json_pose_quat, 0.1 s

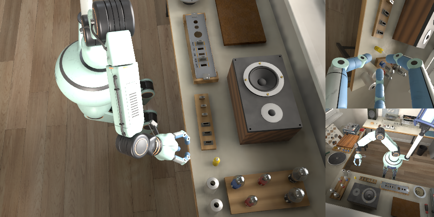R 225 -467 165, 64 12 -76, 76 -25 60, 33, tips 0 -27 145, 20 12 145, -20 12 145. Base. Camera 135 -799 1202, 3 43 -90, 99 -11 -2
{"arm": {"position": [0.225, -0.467, 0.165], "rotation": [0.166, 0.730, 0.588, 0.307], "gripper": 0.033, "thumb": [0.000, -0.027, 0.145], "index": [0.020, 0.012, 0.145], "middle": [-0.020, 0.012, 0.145]}, "base": [0.000, 0.000, 0.000]}

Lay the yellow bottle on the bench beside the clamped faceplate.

{"arm": {"position": [0.254, -0.481, 0.161], "rotation": [0.189, 0.694, 0.643, 0.263], "gripper": 0.045, "thumb": [0.000, -0.031, 0.147], "index": [0.026, 0.015, 0.147], "middle": [-0.026, 0.015, 0.147]}}
